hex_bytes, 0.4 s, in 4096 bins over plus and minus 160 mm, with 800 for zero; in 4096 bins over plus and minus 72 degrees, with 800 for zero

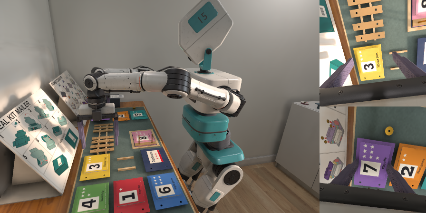R -359 461 1093, 0 100 0, 97 0 24, 84. L -231 414 665, 0 100 0, 97 0 24, 117. Base. Camera 505, 1 35 94, 100 -3 0

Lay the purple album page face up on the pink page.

4B4AA760080080080063980080080080080080015E800800800
